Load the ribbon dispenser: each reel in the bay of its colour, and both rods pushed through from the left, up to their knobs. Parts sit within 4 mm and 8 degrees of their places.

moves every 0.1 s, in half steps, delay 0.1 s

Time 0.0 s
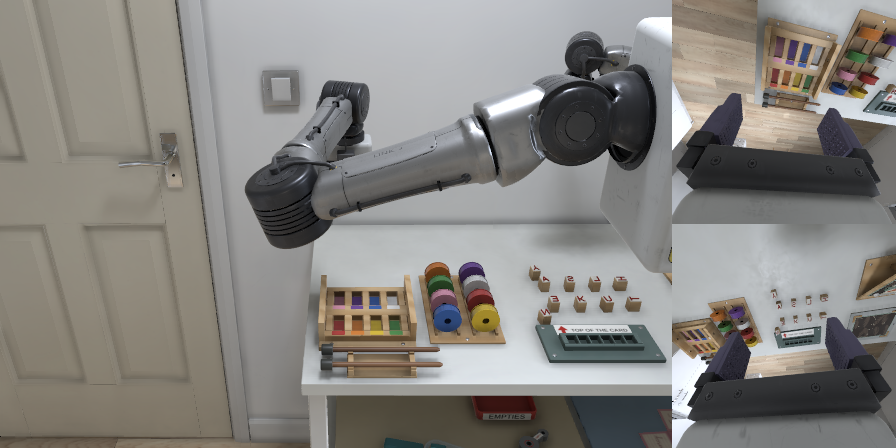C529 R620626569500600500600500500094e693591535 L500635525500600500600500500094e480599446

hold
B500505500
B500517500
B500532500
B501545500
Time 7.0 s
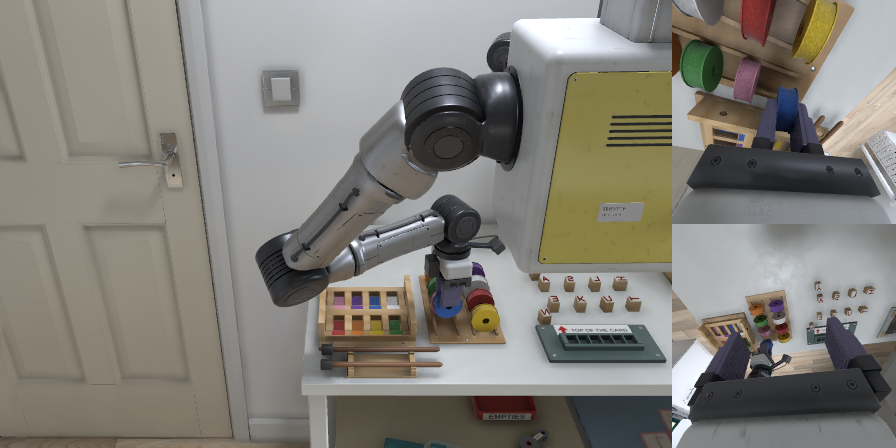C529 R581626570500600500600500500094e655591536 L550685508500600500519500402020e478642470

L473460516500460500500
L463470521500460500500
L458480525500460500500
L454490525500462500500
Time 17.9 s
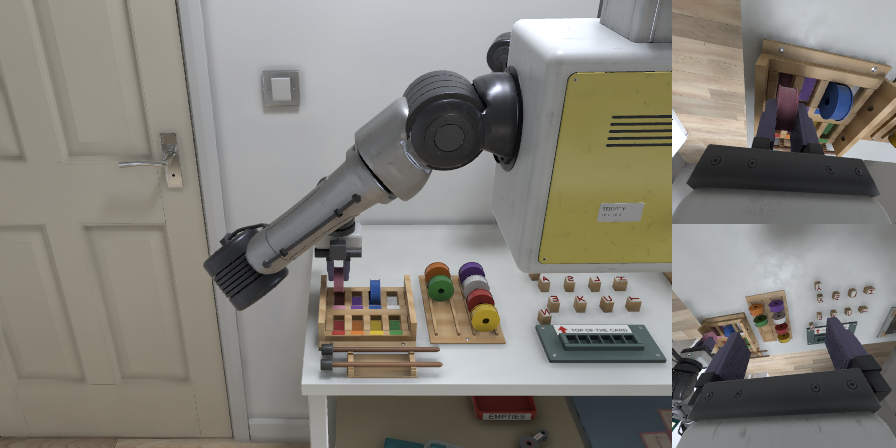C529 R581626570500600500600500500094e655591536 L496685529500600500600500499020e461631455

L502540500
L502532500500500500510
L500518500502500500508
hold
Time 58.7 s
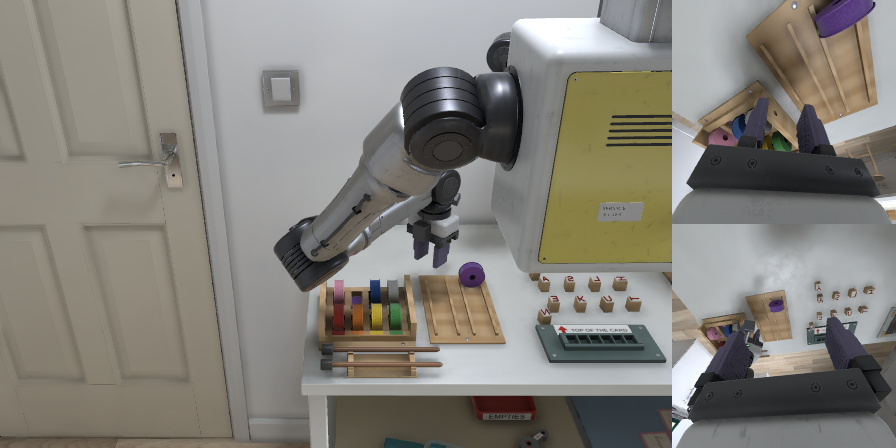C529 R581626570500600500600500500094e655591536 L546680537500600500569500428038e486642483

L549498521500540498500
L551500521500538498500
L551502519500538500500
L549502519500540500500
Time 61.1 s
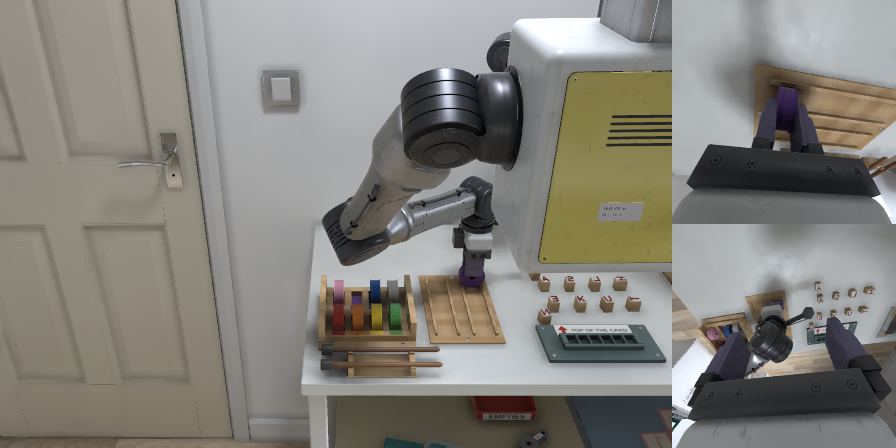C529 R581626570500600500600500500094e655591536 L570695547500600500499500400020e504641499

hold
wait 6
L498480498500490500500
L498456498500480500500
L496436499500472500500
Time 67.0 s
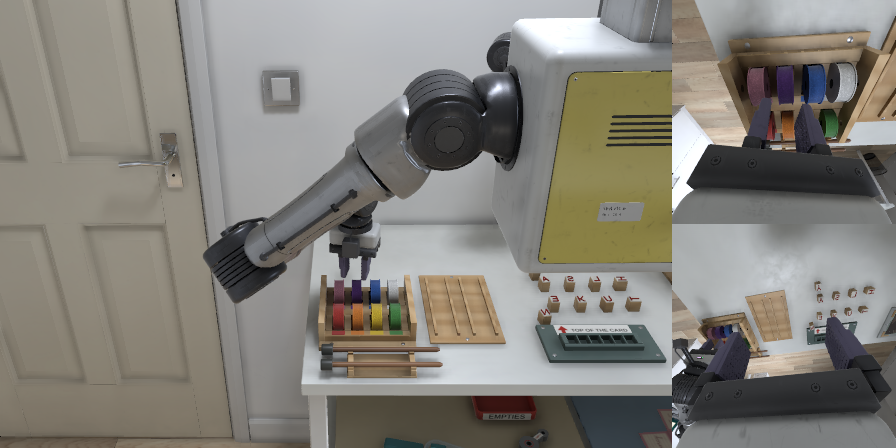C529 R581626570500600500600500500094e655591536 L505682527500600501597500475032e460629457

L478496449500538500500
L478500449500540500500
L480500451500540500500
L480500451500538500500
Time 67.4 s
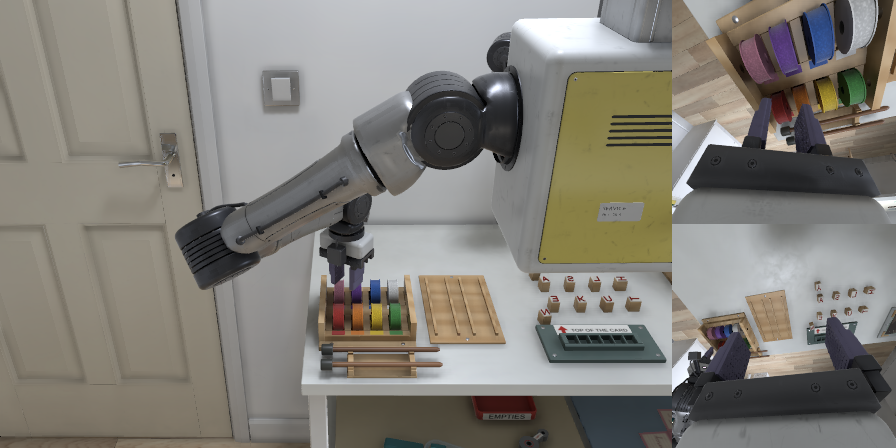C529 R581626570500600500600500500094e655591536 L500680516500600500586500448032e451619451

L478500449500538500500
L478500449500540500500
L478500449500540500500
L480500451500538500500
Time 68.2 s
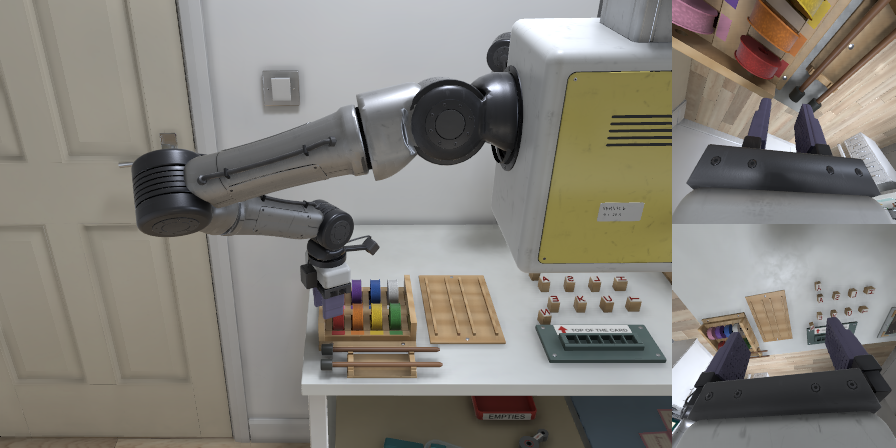C529 R581626570500600500600500500094e655591536 L491681493500600500538500407032e440593445

L489540474500538500500
L493542485500538500500
L498536492500536500500
L500520500500522500500
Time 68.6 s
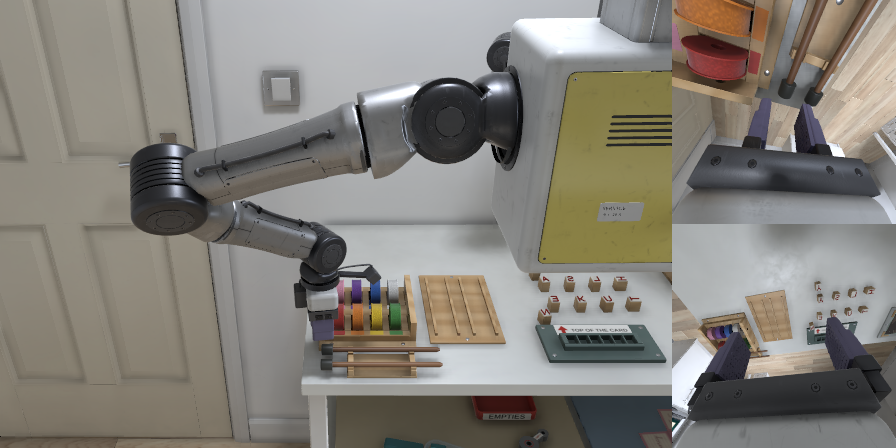C529 R581626570500600500600500500094e655591536 L488689487500600500509500400032e440593444

L500506502500508500500
hold
hold
L500514500
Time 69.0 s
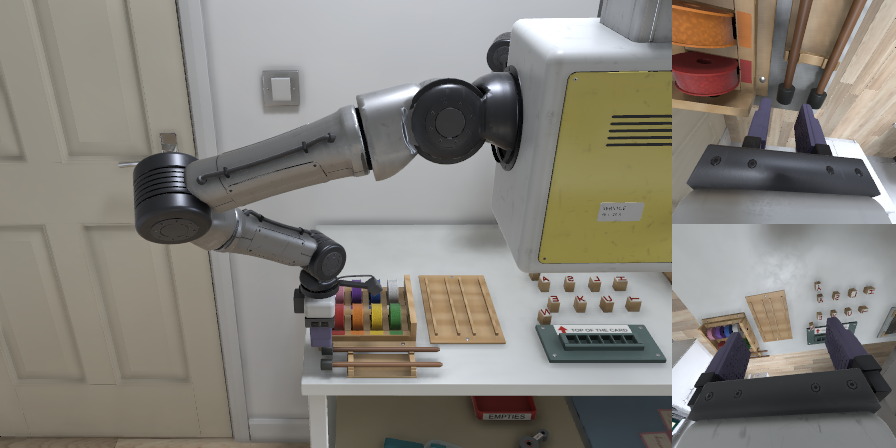C529 R581626570500600500600500500094e655591536 L488692487500600500499500400032e441595443

L500528500
L502534500
L500532500
L498530502
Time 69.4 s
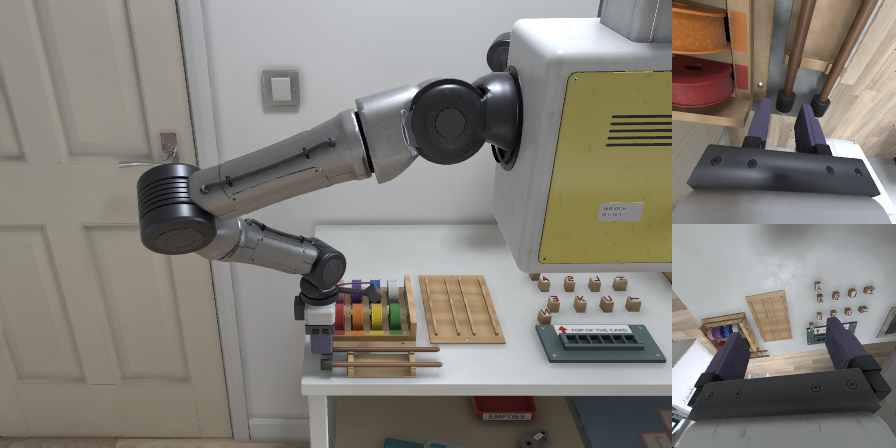C529 R581626570500600500600500500094e655591536 L488697487500600500499500400032e442600442

L500524502
L500514500
hold
hold
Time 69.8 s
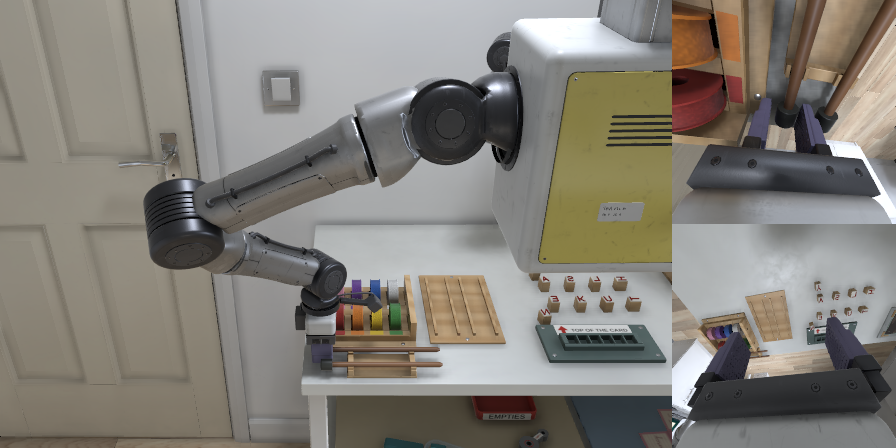C529 R581626570500600500600500500094e655591536 L488702487500600500499500400032e444604441

L500500500500500500480
hold
hold
hold
hold
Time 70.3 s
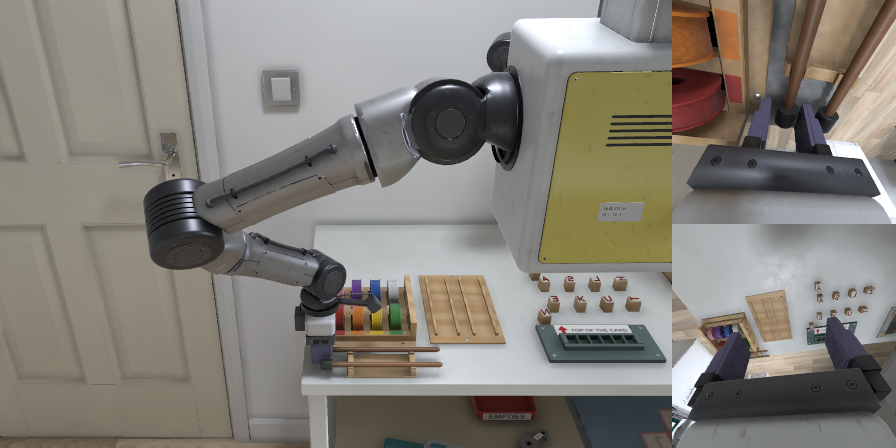C529 R581626570500600500600500500094e655591536 L488702487500600500499500400030e444604441

hold
hold
hold
L500480500
L498458500
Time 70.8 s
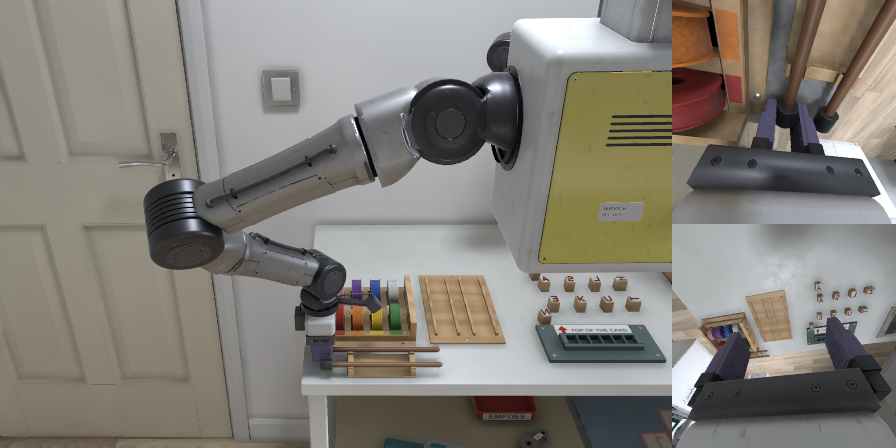C529 R581626570500600500600500500094e655591536 L488702487500600500499500400021e444604441

L489436504
L475426509
L445442519
L416466529
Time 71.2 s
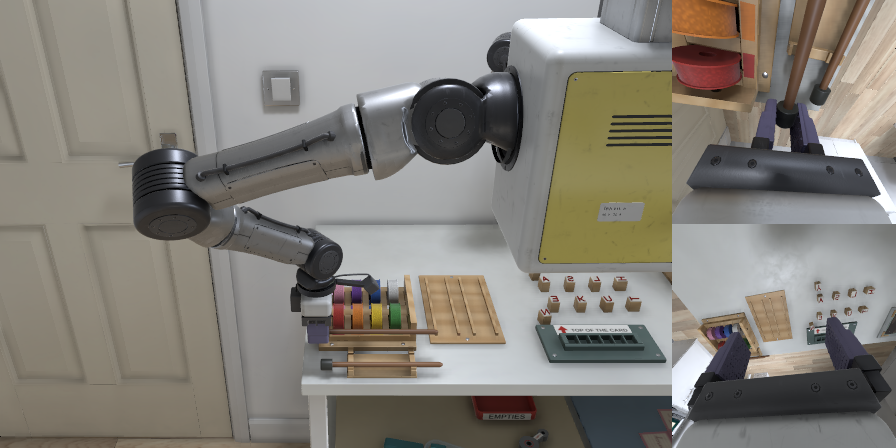C529 R581626570500600500600500500094e655591536 L486692488500600500499500400021e440591445

L399484536
L395494537
L397500537
L397500537
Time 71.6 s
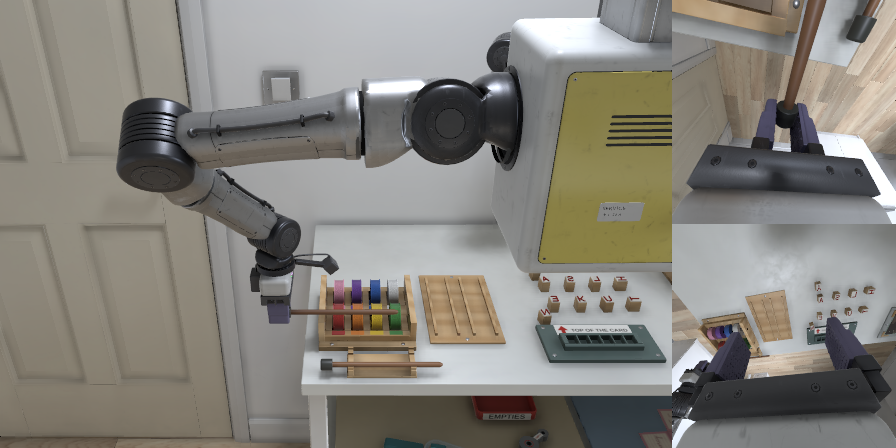C529 R581626570500600500600500500094e655591536 L465685495501600500499500400021e437577449

L395500537
L395502535
L399508534
L407518533
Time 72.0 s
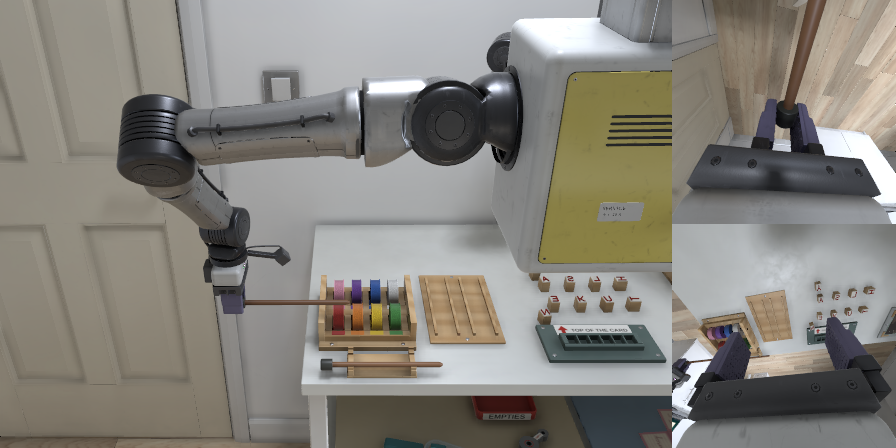C529 R581626570500600500600500500094e655591536 L442685503501600500499500400021e437578449

L433540523
L465560511500500502500
L490558502
L498542500
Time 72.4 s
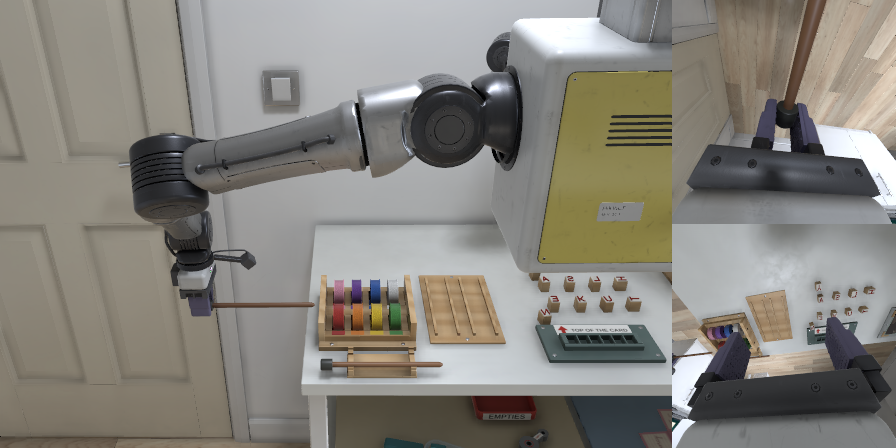C529 R581626570500600500600500500094e655591536 L427693508501600500499500400021e440592449

L500520502
hold
hold
L510500498
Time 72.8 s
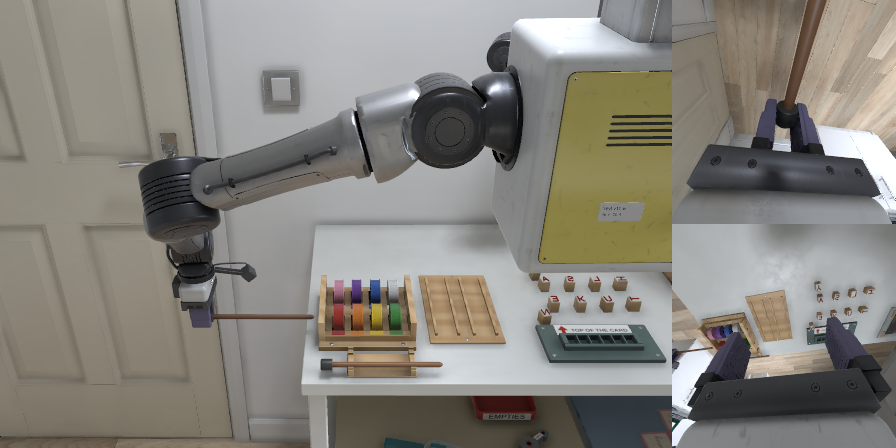C529 R581626570500600500600500500094e655591536 L427698509500600500499500400021e442598449

L518500498
L524500499
L531500500
L545500499
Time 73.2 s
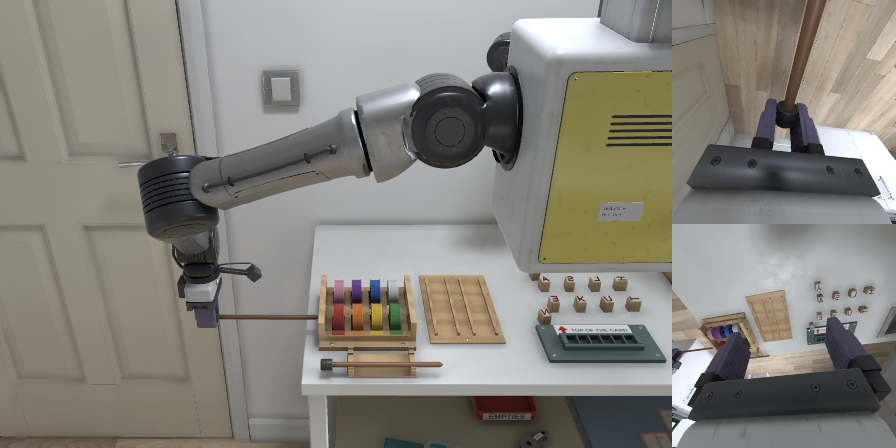C529 R581626570500600500600500500094e655591536 L431698509500600500499500400021e441597449

L557500499
L569500499
L575500499
L577500499
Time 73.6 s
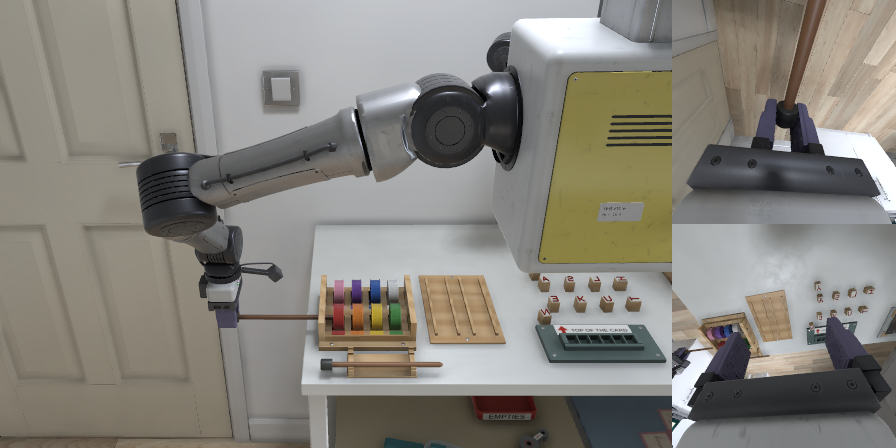C529 R581626570500600500600500500094e655591536 L442698508500600500499500400021e441597448

L577500499e507522495
L575500499
L575502499
L578500501
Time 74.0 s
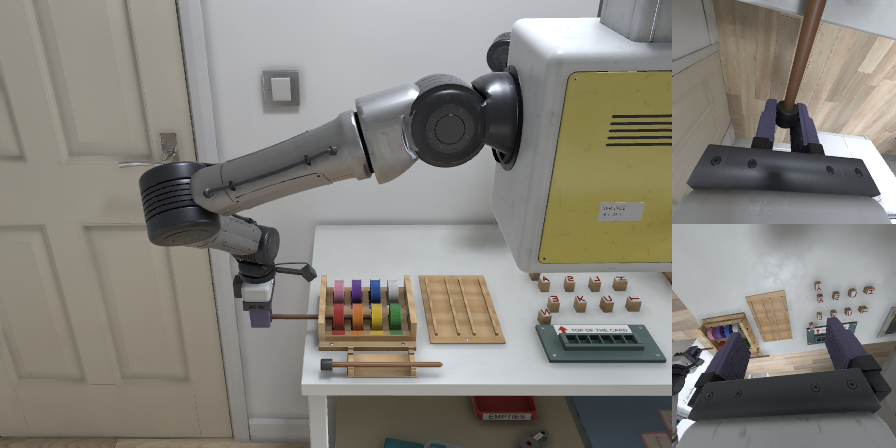C529 R581626570500600500600500500094e655591536 L459698508500600500499500400021e442600447

L576500501
L567500499
L555500499
L539500501
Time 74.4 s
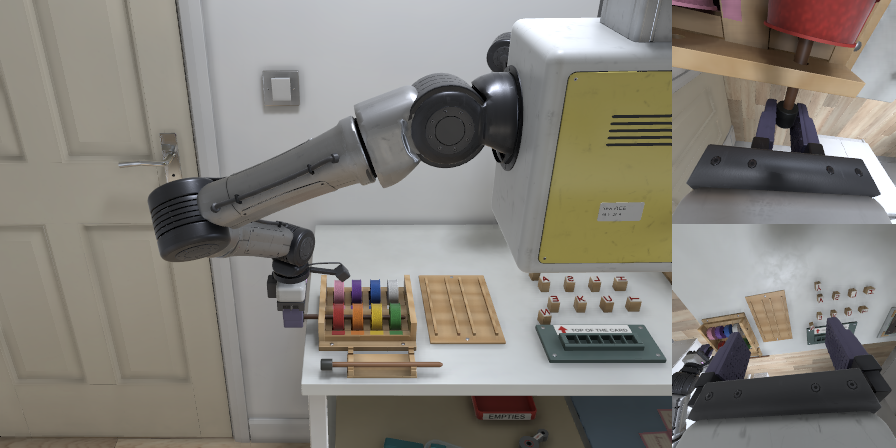C529 R581626570500600500600500500094e655591536 L475698508500600500499500400021e445606447

L524500499500500498514
L512500500
hold
hold
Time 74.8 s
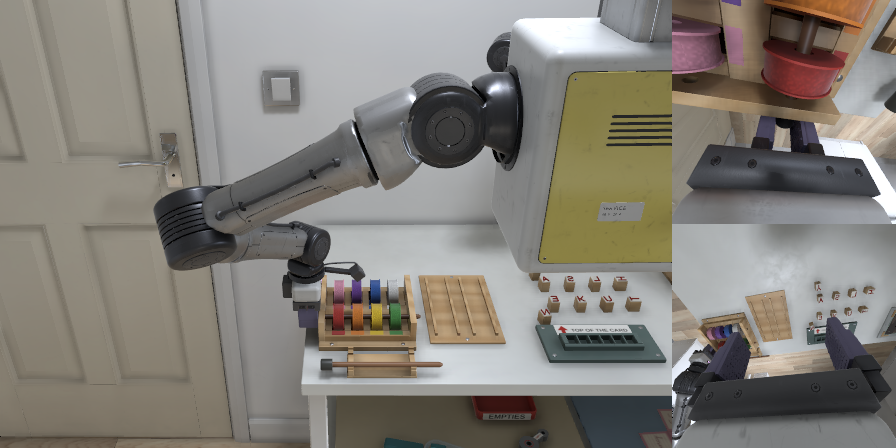C529 R581626570500600500600500500094e655591536 L481698508500600500499500400021e446609447

hold
hold
hold
hold
hold
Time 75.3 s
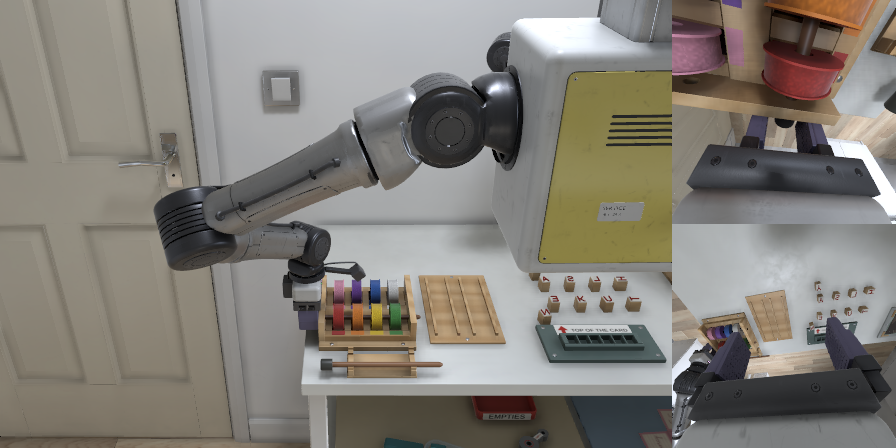C529 R581626570500600500600500500094e655591536 L481698508500600500499500400035e446609447

L500478500
L501454496500500500497
L504442481
L508448460
